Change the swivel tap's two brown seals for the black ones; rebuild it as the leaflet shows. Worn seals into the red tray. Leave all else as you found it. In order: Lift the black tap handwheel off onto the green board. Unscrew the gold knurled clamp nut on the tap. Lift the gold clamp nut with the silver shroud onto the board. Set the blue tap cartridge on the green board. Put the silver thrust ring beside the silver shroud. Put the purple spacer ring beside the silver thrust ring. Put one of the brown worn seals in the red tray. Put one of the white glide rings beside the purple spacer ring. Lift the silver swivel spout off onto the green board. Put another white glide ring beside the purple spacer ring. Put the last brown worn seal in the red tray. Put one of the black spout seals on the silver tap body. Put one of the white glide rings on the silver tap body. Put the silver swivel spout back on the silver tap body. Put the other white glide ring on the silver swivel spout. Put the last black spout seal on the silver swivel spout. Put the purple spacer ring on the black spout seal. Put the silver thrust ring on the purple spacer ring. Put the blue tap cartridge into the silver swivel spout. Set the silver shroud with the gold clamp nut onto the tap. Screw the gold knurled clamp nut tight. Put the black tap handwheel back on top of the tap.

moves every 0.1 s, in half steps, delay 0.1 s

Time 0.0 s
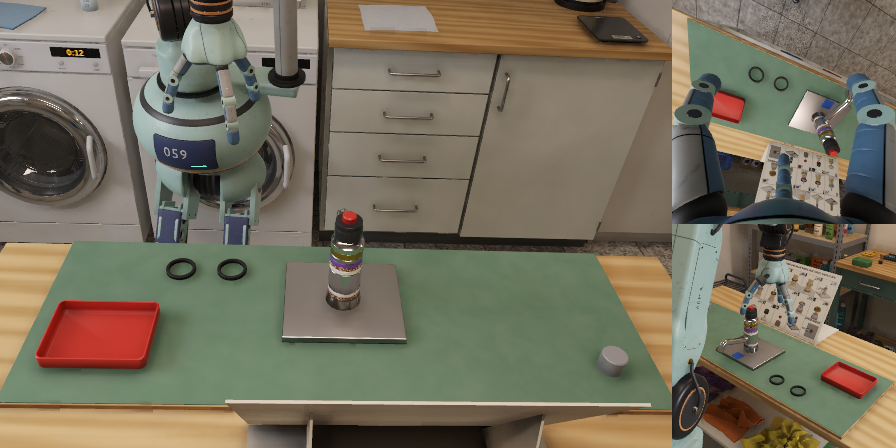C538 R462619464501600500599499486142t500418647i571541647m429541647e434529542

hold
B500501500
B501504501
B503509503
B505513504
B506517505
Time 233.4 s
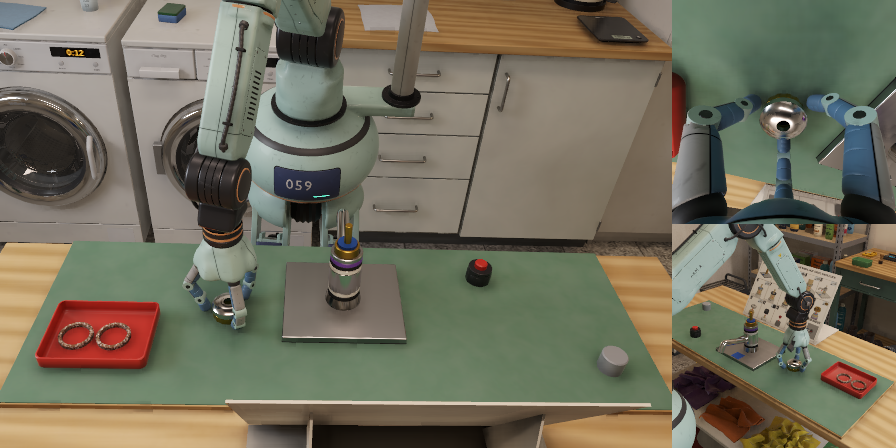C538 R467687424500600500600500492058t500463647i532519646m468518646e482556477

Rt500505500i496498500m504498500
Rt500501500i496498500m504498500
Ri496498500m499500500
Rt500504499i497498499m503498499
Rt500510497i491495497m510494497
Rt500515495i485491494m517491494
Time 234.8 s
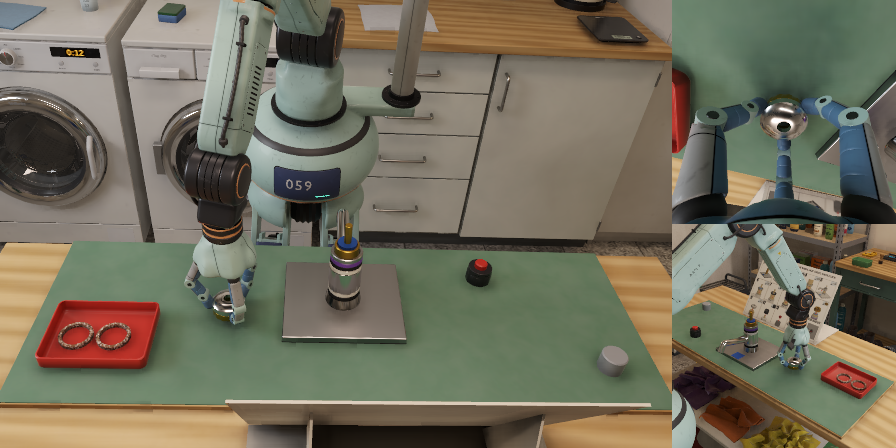C538 R467684424500600500600500492045t500470646i526516646m473516646e482555477

R521424505
R537414508
R554416510
R568422510
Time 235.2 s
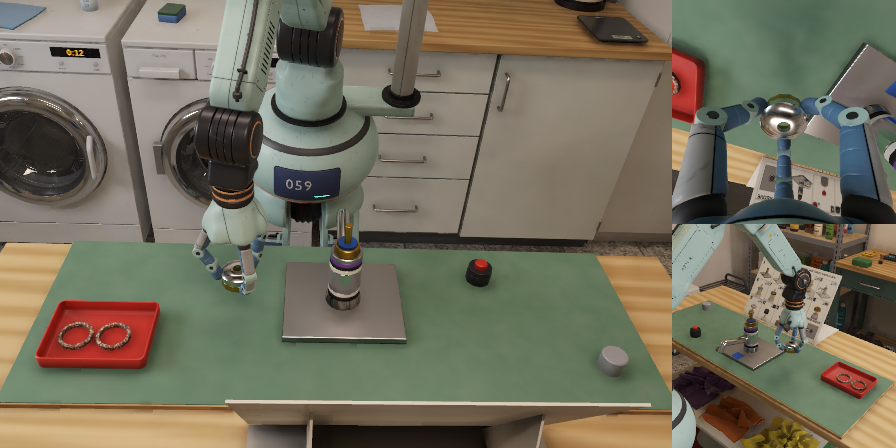C538 R473667425500600500600500492045t500470646i526516646m473516646e486546486

R578430513
R582436515i486490494
R583438515
R584438513
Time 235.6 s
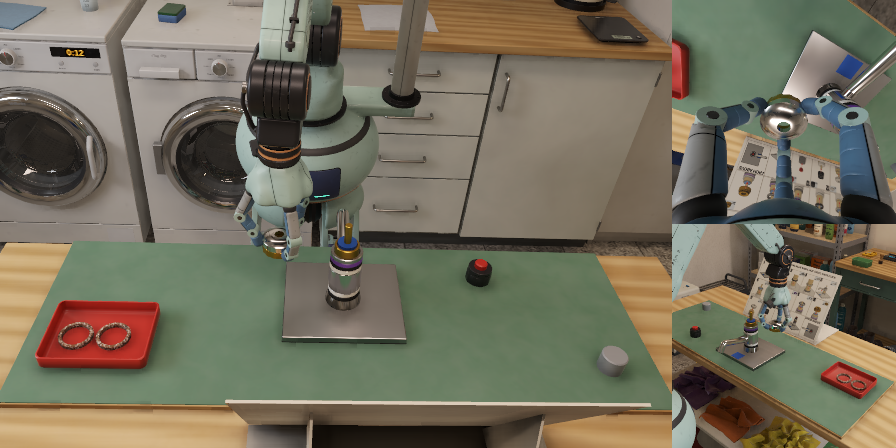C538 R490652428500600500600500492045t500470646i526515646m473516646e494538496

R584444513
R580450512
R568466510
R552484509
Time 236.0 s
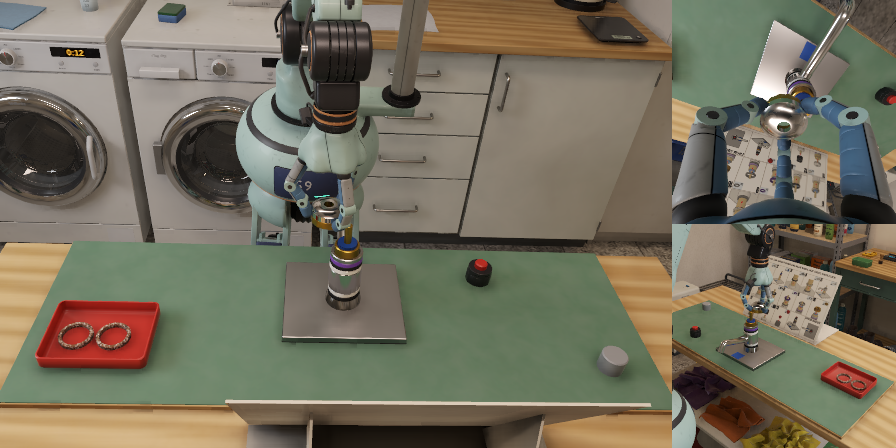C538 R508640431500600500600500492045t500470646i526515646m473516646e500533505

R532500504500500500500
R516510501
R506512502
R502508501
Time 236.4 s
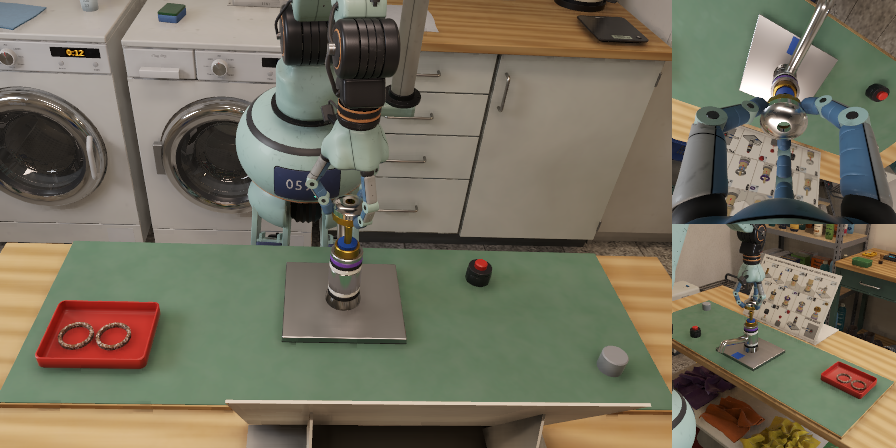C538 R514641432499600500600501492045t500470646i526515646m473516646e502533506

hold
hold
hold
R500506500
R500512500
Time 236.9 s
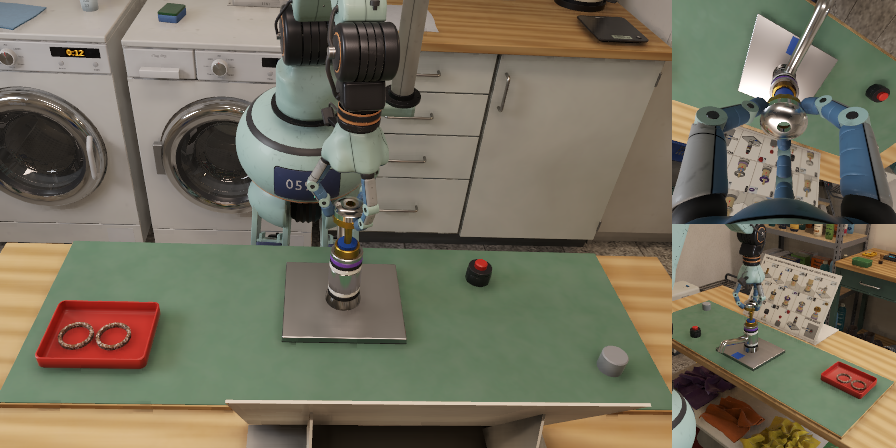C538 R514642432500600500600500492045t500470646i526515646m473516646e502533505

R500520500
R500526500
R500532500
R500532500
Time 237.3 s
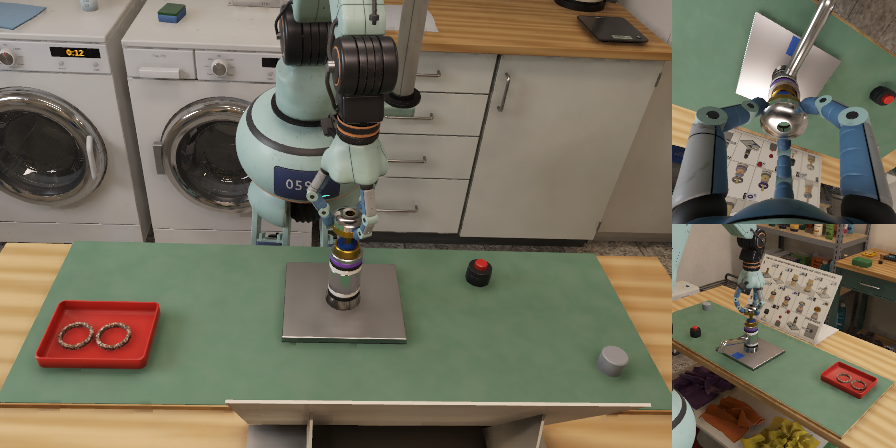C538 R514647432500600500600500492045t500470646i526515646m473516646e502534503

R499528502
R499522502
R500520500
R502520501
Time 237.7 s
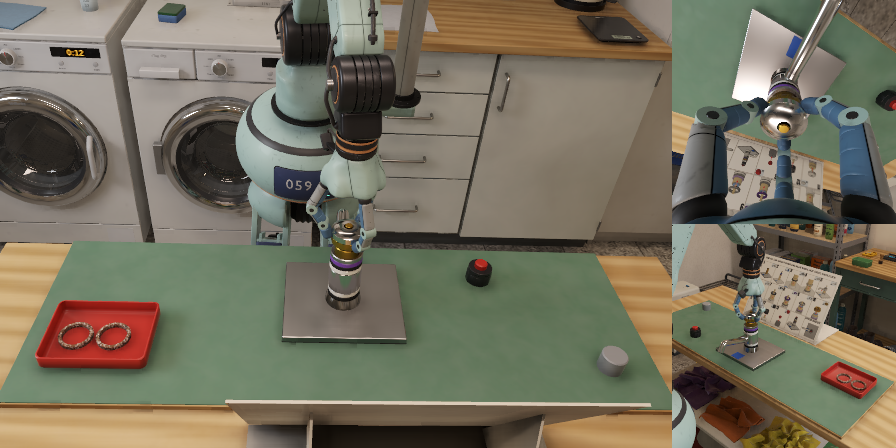C538 R514653432500600500600500492045t500470646i526515646m473516646e503536500

R502516501
R500512500
hold
hold
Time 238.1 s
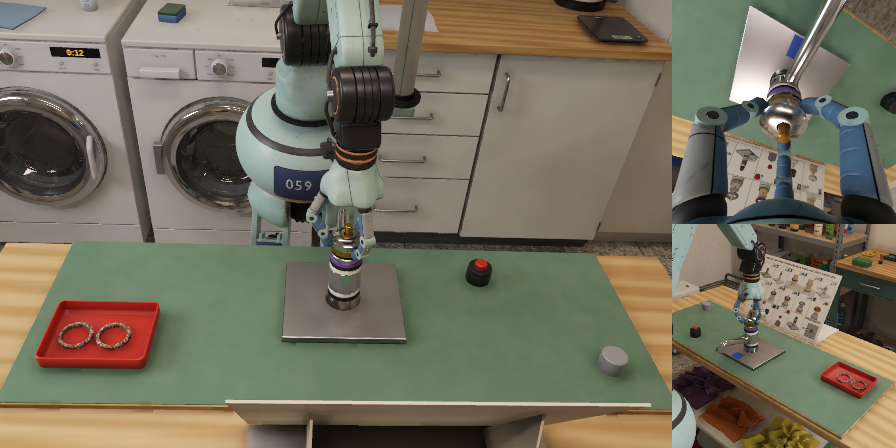C538 R514656432500600500600500492045t500470646i526515646m473516646e503537498

R499502502500542500500
R499502502500586500500
R501502503500600500500
R499502502500602500500m515489494
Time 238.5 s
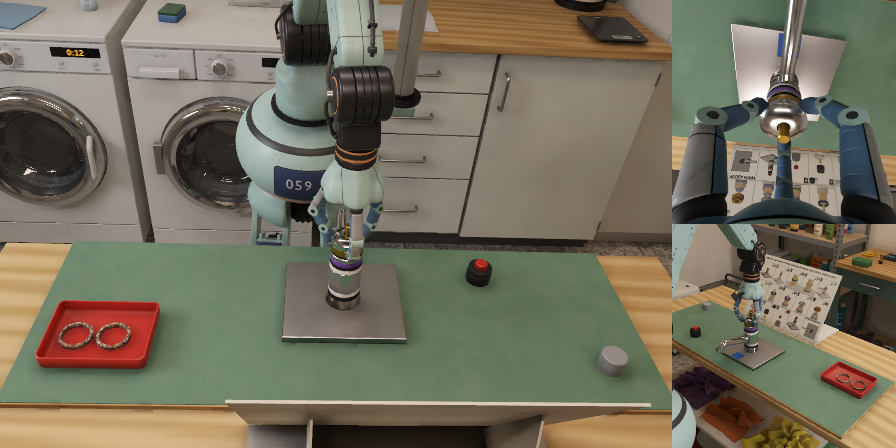C538 R514656432500600500588500453045t500470646i526515646m473516646e503537498

R499502502500602500500
R499502502499602502500
R499502502499604502500
R499502502500604500500
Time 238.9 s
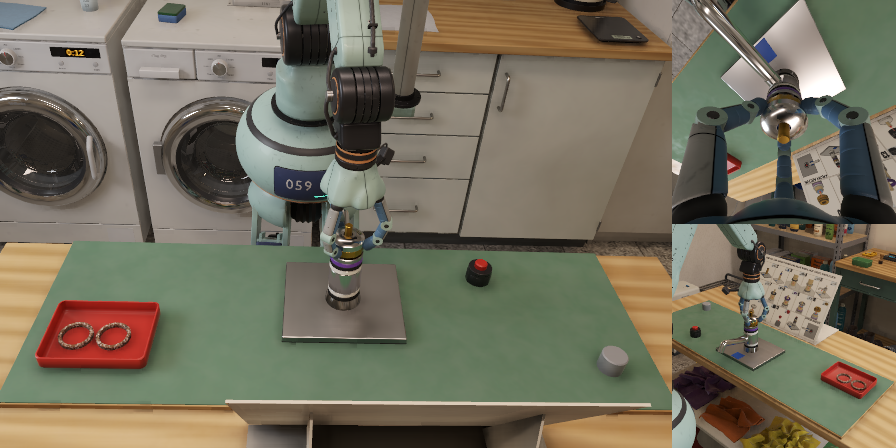C538 R514656432500600500530500405045t500470646i526515646m473516646e503537497

R499502502498602499500
R499502502499602502500
R499502502499602502500
R499502502500602500500
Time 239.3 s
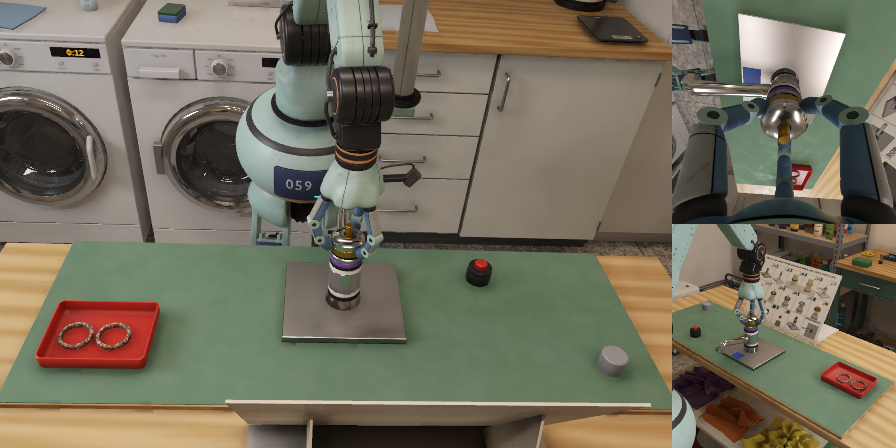C538 R514656432500600500455500411045t500470646i527515646m473516646e503537497

R499502502500602500500t500512496i484491494
R499502502499602502500
R499502502499604502500
R499502502500602500500
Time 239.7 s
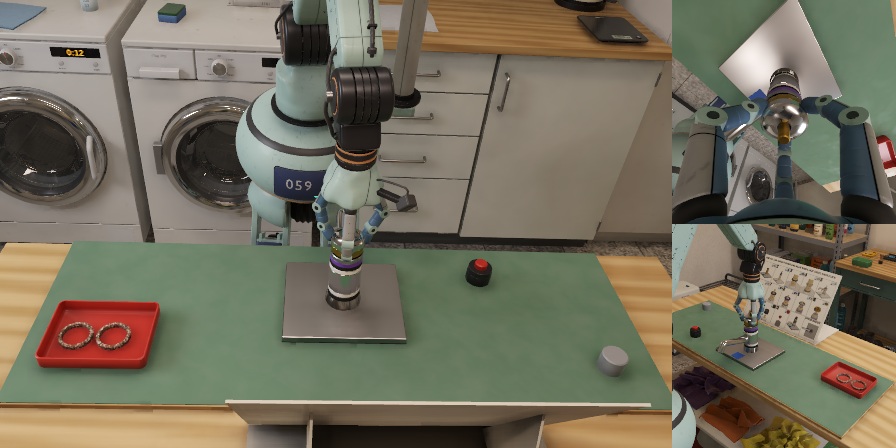C538 R514656432500600500405500468045t500470646i527515646m474516646e503537497

R499502502500602500500
R499502504499602502500
R501502504499602502500
R501502503500602500500
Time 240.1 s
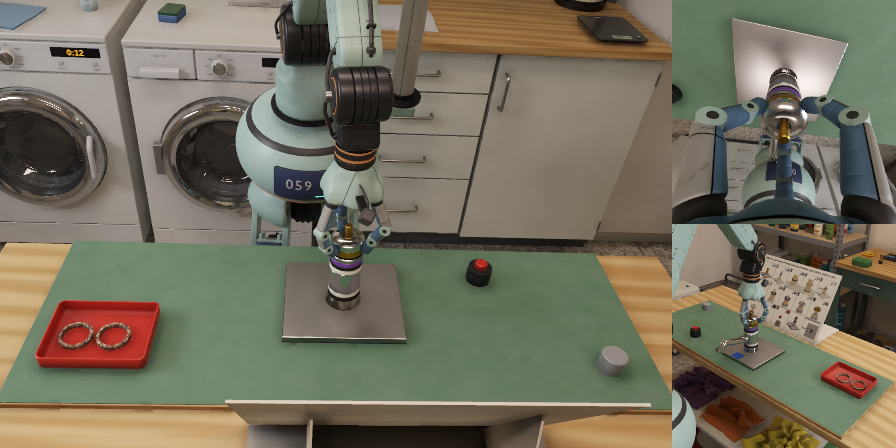C538 R514656432500600500410500543045t500470646i527514646m474516646e503537498

R501502503500602500500t500513496i483493494m513488494
R501502503501594503500
R501502503502560501500
hold
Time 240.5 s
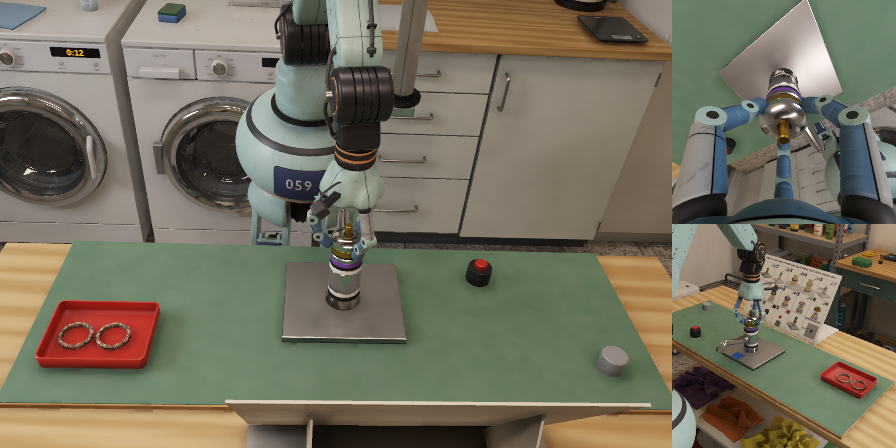C538 R514656432500600500459500591045t500469646i527515646m474515646e503537498

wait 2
Rt500507498i492496497m507495497
Rt500500499i499500500m501500500
R501502503500496500500t500498500i502501500m498501500
R501502503500484500500t500496500i503502500m496502500
R500500500502448501500t500495500i504503500m495503500
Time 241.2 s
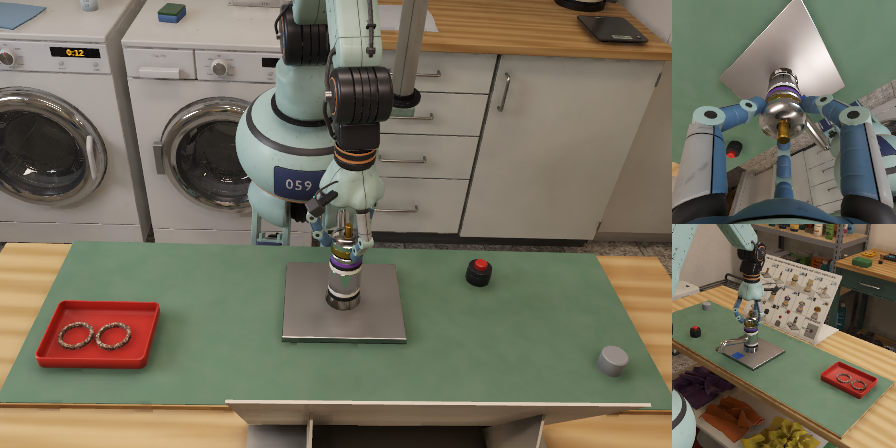C538 R514656432500600500462500593048t500467646i528515646m473515646e503537498

R500500500502410501500t500495500i504503500
R500500500500394500500t500498500
R500500500501392498500
R500500500501394498500
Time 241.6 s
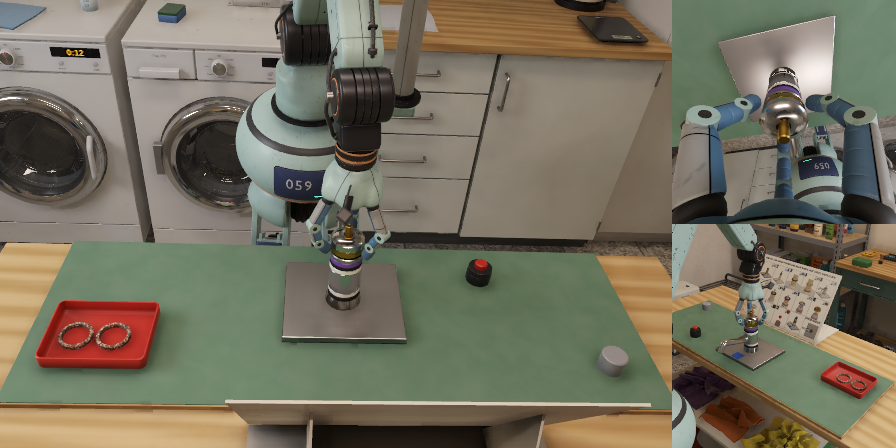C538 R514657432500600500417500556059t500462646i532518646m468518646e503537497

R500500500501392498500
R500500500500392500500
R501500498500390500500
R500500500501390498500
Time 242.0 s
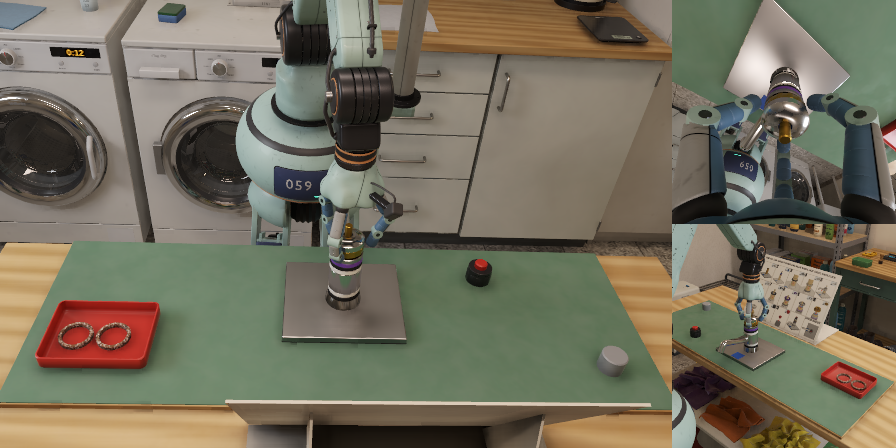C538 R514657432500600500402500478059t500462646i533519646m468518646e503537498

R500500500501390498500
R500500500500392500500
R500500500502392501500
R500498500502392501500
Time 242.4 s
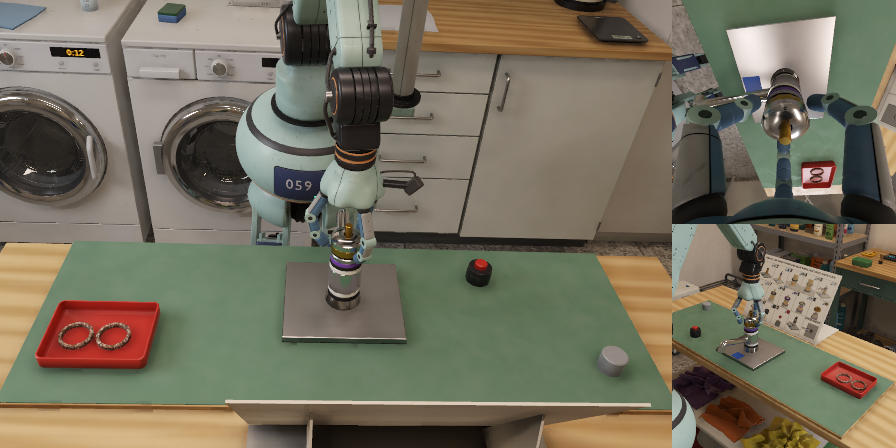C538 R514657432500600500451500413059t500462646i533519646m468518646e503537498

R500500500501392498500
R500500500501390498500
R500500500500390500500
R500500500500392500500
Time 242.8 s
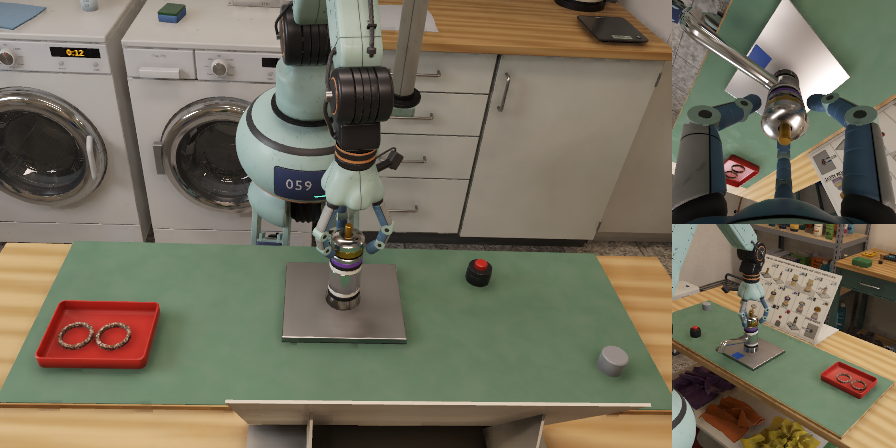C538 R514656432500600500531500405059t500462646i533519646m468518646e503537498

R500500500502392501500
R500500500502394501500
R500500500501392498500
R500500500501390498500
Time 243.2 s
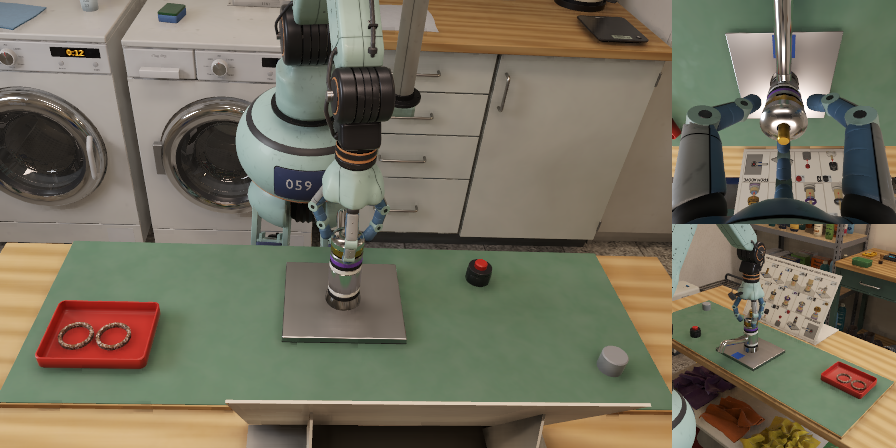C538 R514656432500600500591500458059t500462646i533519646m468518646e503537498

R500500500500392500500
R500500500500390500500
R500500500500390500500
R500498500500392500500
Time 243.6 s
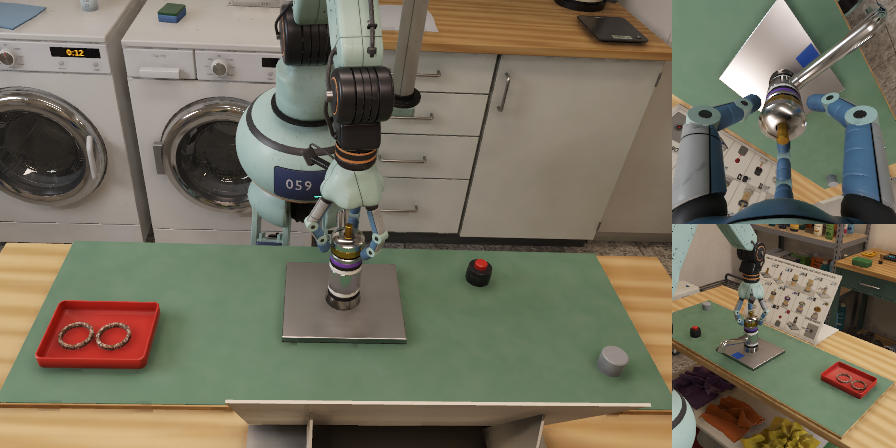C538 R514656432500600500592500539059t500462646i533519646m468518646e503537498

R500498500502392501500
R500500500503392499500
R500502500501400498500
R500500500500438500500
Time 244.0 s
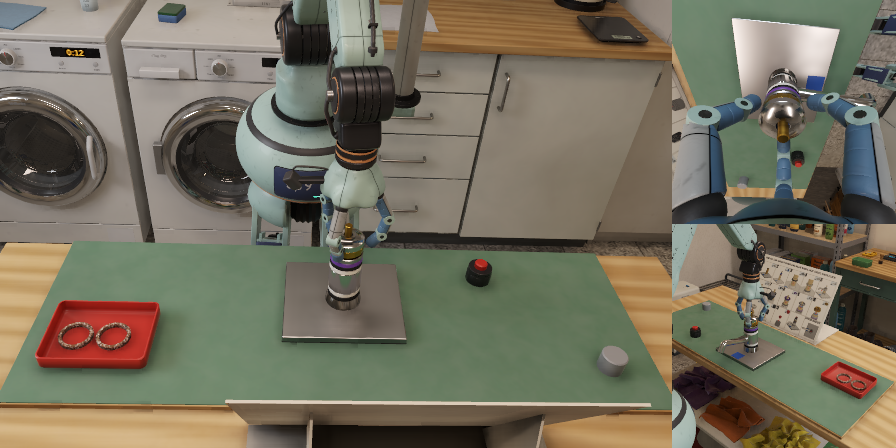C538 R514656432500600500533500594059t500462646i533519646m468518646e503537497

R500500500500480500500
R500500500
R500500500500500500500
Rt500505500i496498500m504498500
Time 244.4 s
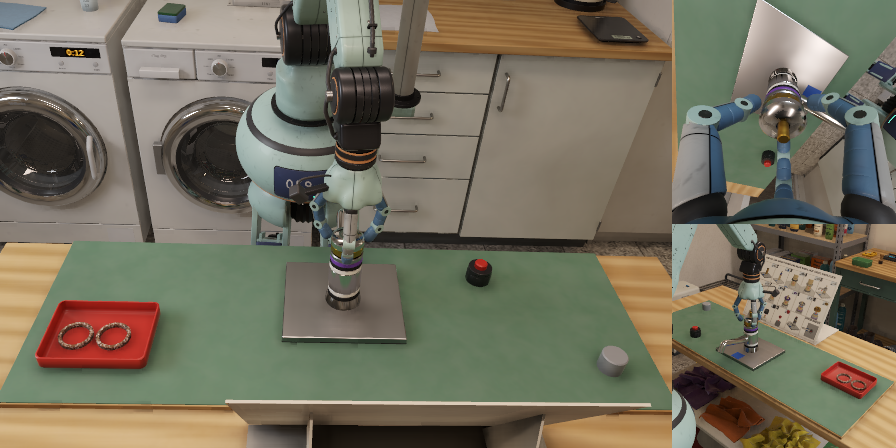C538 R514656432500600500506500600059t500462646i533519646m468518646e503537497

hold
Rt500505500
R500500500500502500500t500505500i496498500m503498500
R500500500500510500500t500499500m503498501
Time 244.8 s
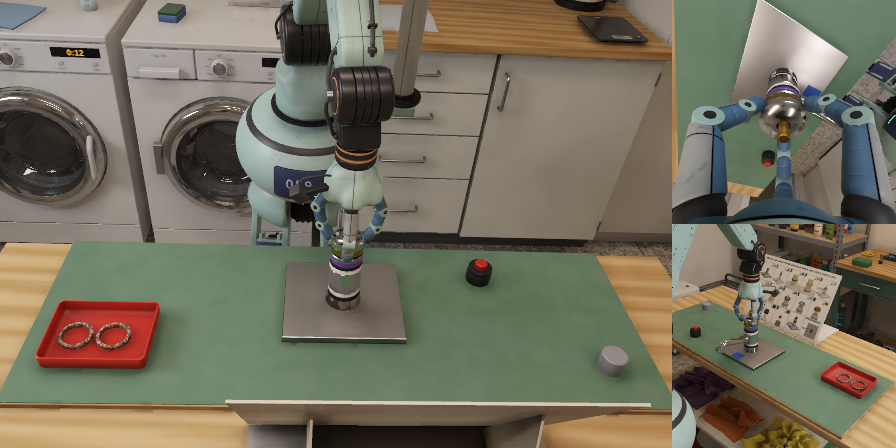C538 R514656432500600500506500600051t500467647i529517646m471516646e503537497

R499500502500548500500t500499500i497498501m503498501
R499500502500588500500i501501500m504498500
R500500500499606502500t500508498i494497498m506497497
R500500500499608502500t500515496i487493495m513492494
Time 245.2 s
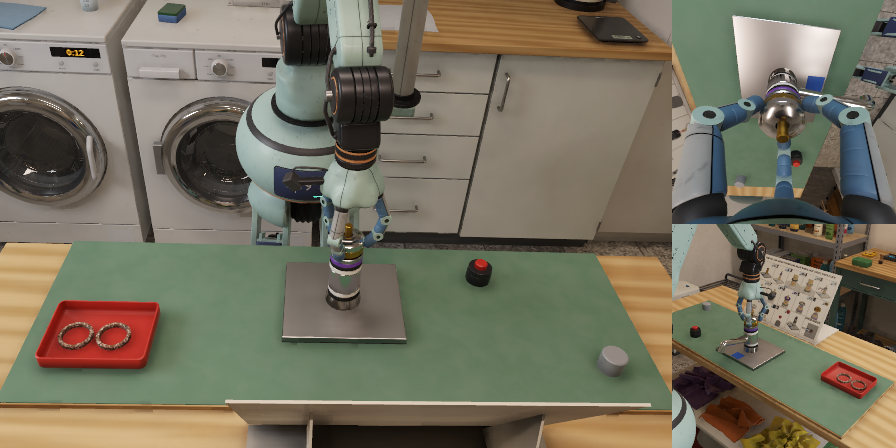C538 R514656432500600500550500587050t500465647i528516647m473516647e503537498

R500500500500608500500t500519494i481489492m518488491
R499500502500610500500
R499500502499610502500m518487492
R499498502499608502500t500516494
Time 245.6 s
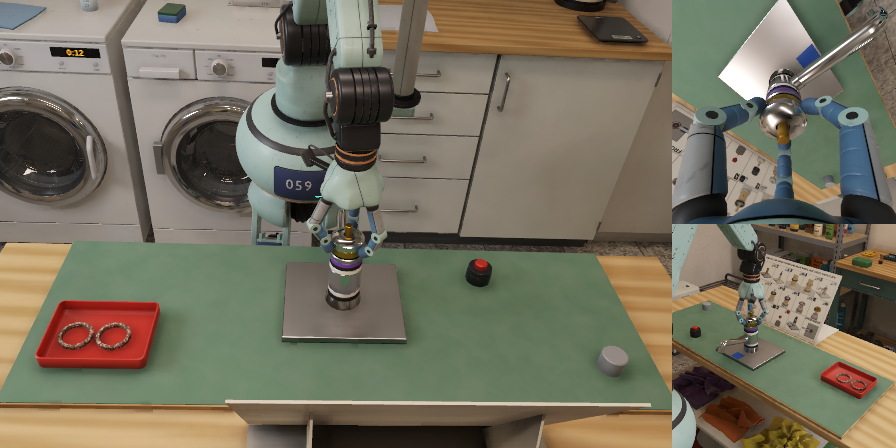C538 R514656432500600500598500521046t500468647i526516646m474516646e503537497

R499498502500610500500i484489493
R499500502500610500500
R499500502499608502500
R499498502499608502500
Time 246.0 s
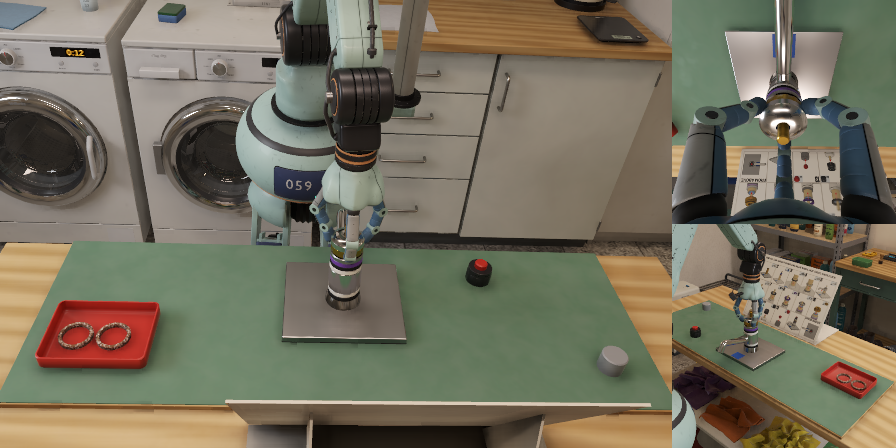C538 R515657432500600500582500442045t500469646i526516646m474516646e503537497

R499498502500610500500
R499498502500610500500
R499498504499610502500
R499498504499610502500
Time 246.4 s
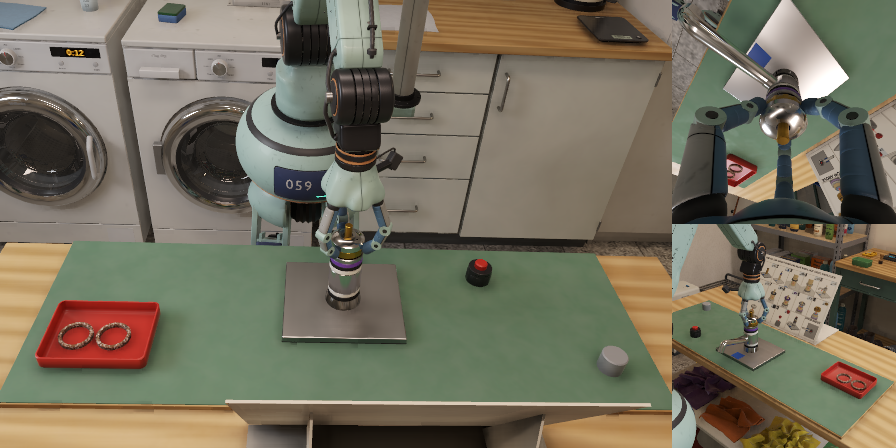C538 R515657432500600500512500401045t500469646i526516646m474516646e503537497

R499498504500608500500
R499498502500610500500t500515495i484487493m518485491
R499498502499610502500
R501498504499610502500
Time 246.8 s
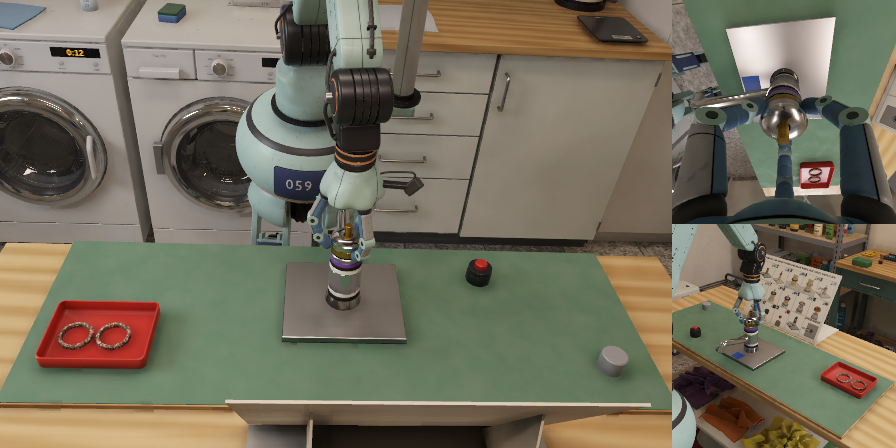C538 R514657431500600500435500424045t500469646i526515646m474516646e503537497

R501498504500610500500
R501500503500610500500
R501500503499610502500
R501498503499610502500
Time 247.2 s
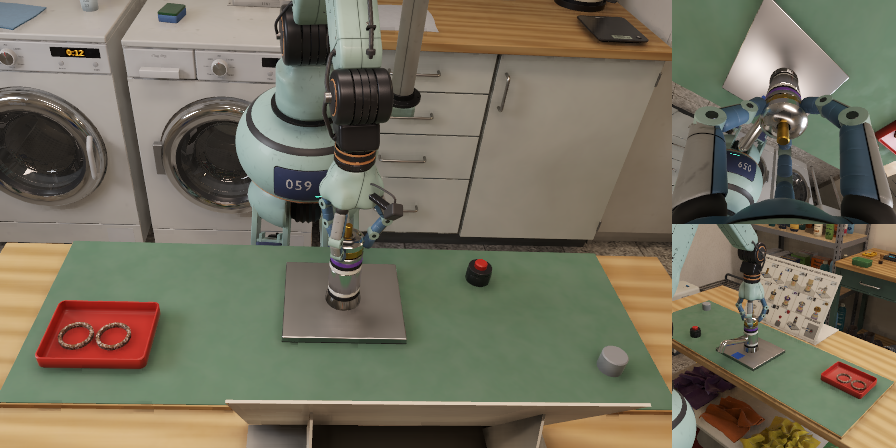C538 R514657432500600500400500497045t500469646i527515646m475516646e503537497

R501498503500610500500i482489492m516485491
R501500503500610500500
R501500503499610502500
R502498501499602502500
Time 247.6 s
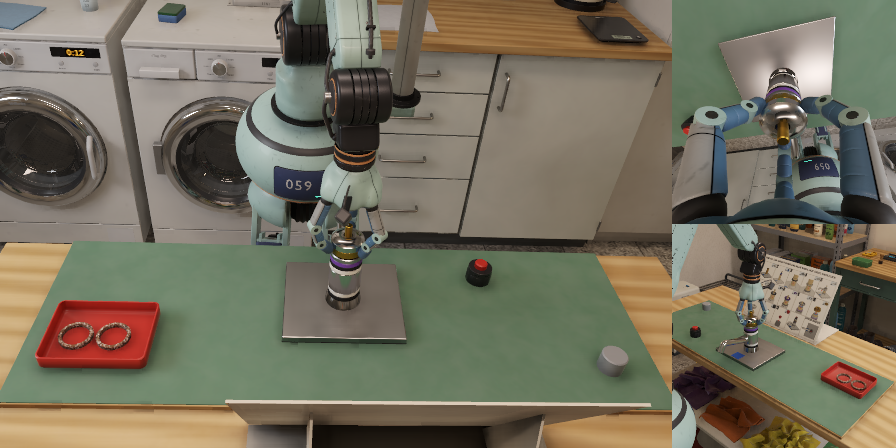C538 R514657432500600500431500573045t500468646i527515646m474515646e503537497

R502498501500562500500
R502498501500522500500
hold
hold
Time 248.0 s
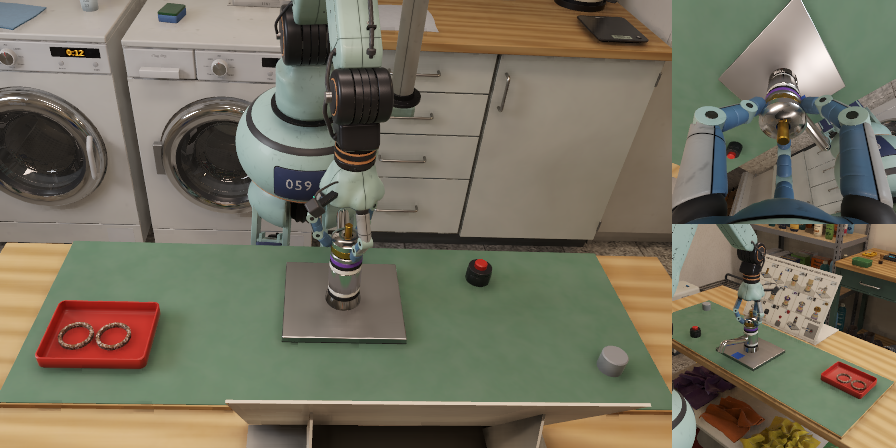C538 R514657432500600500463500593045t500468646i527515646m474515646e503537497

Rt500512496i487492495m512489494
Rt500504499i495497499m504496499
R502498501500496500500t500499500i501500500m499501500
R502498501500484500500t500497500i503502500m497502500
R502500501502448501500t500496500i504502500m496502500
R500500500503410499500
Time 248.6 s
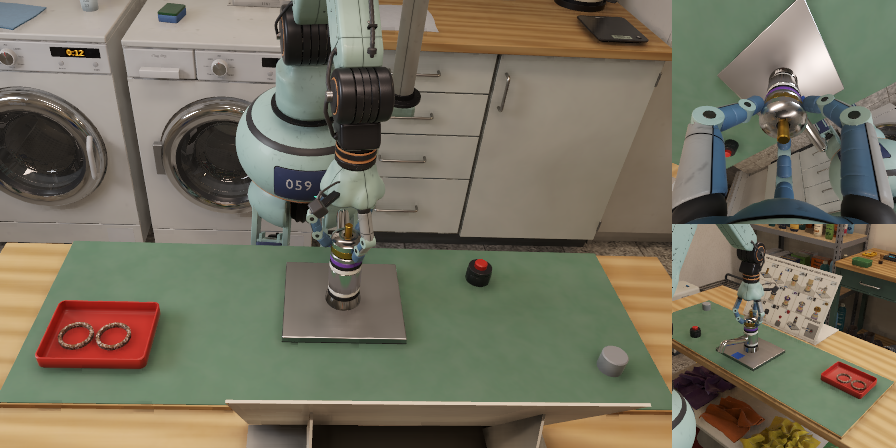C538 R514657432500600500454500589051t500465647i529516646m472516646e503537498

R498500499501394498500m497502500
R498500499501392498500i501501500m497501500
R500500500500392500500i501501500m498501500
R500500500500392500500i501501500
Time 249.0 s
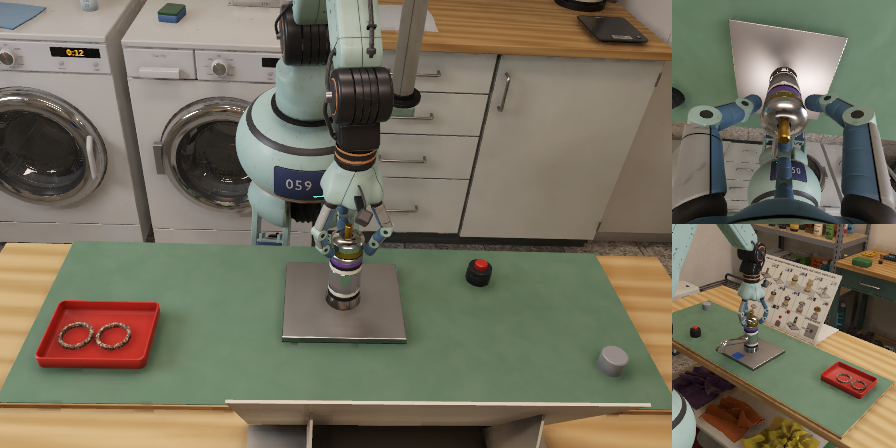C538 R514657432500600500404500529057t500463647i531517646m469518646e503537497

R500500500501392498500i501501500
R500500500501392498500
R500500500500392500500
R500500500500392500500
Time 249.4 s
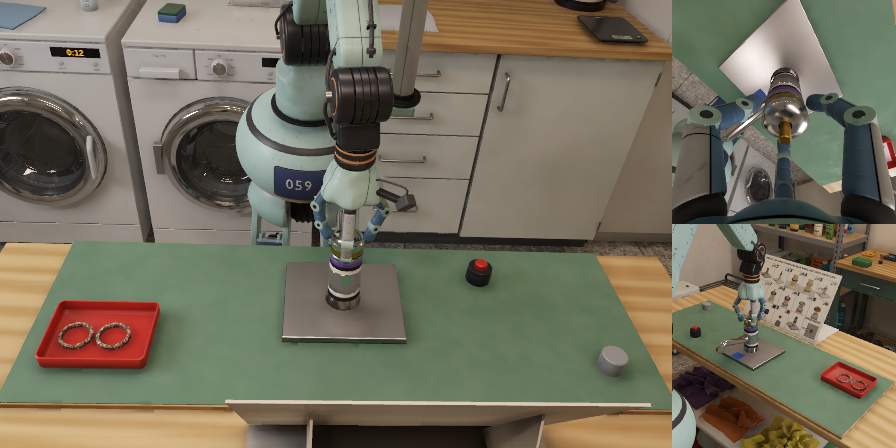C538 R514657432500600500414500449058t500463647i532518646m468518646e503537497

R500500500503390499500
R500500500503392499500
R501500498500392500500
R500500500500392500500
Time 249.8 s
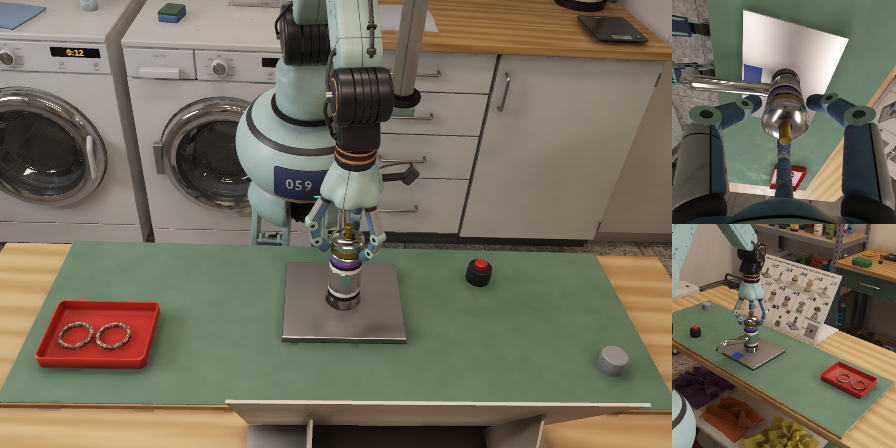C538 R514657432500600500480500402058t500463647i532518646m468518646e503537497

R500500500501392498500
R500500500501392498500
R500500500500392500500
R500500500500390500500
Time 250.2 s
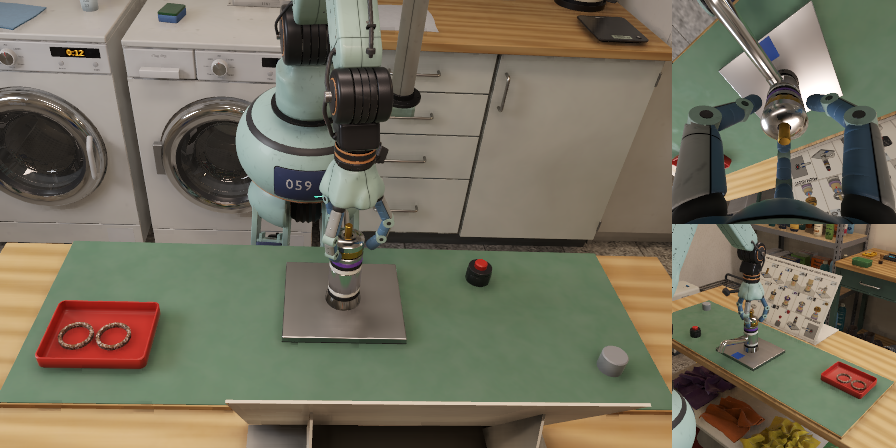C538 R514657432500600500558500419058t500463647i532518646m468518646e503537497

R500500500502392501500
R500500500502392501500
R500500500501390498500
R500500500501392498500
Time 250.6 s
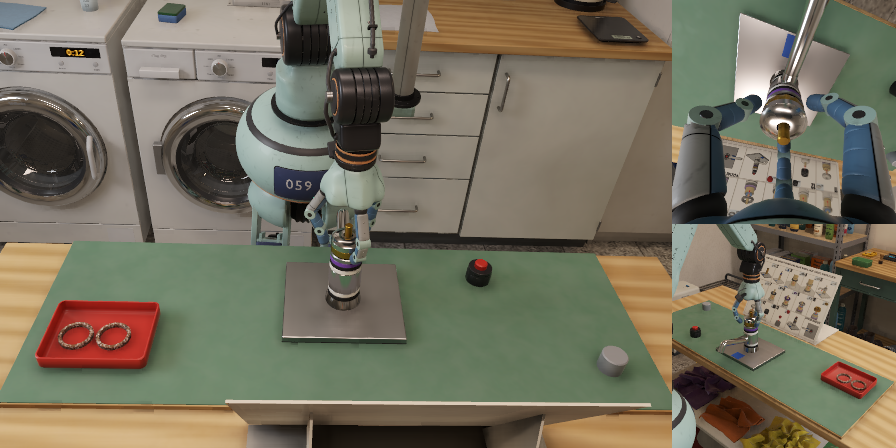C538 R514657432500600500599500488058t500463647i532518646m468518646e503537497

R500500500500392500500
R500500500500390500500
R500500500500392500500
R500500500500392500500
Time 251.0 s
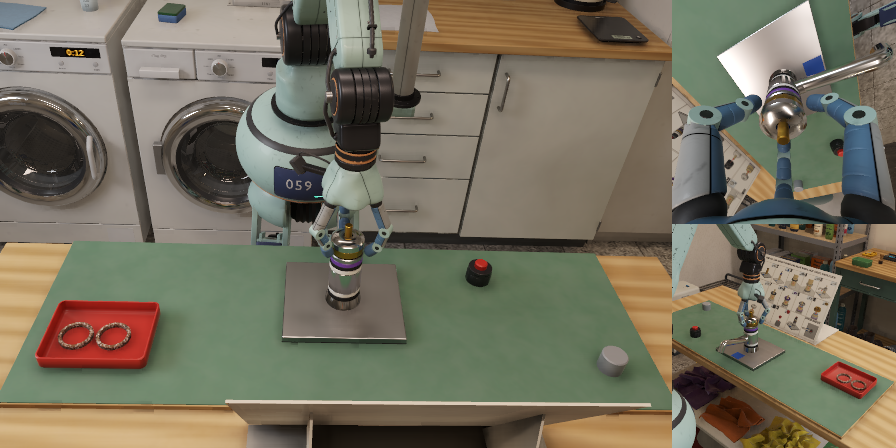C538 R514657432500600500576500565058t500463647i532518646m468518646e503537497

R500500500501392498500
R500500500501400498500
R500500500500438500500
hold
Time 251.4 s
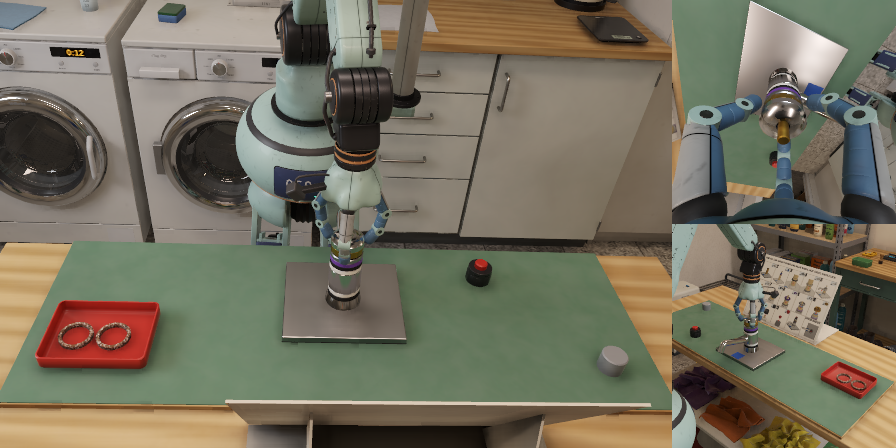C538 R514657432500600500510500599058t500463647i532518646m468518646e503537497

R500500500500496500500
hold
hold
R500500500500502500500t500505500i496498500m504498500
hold
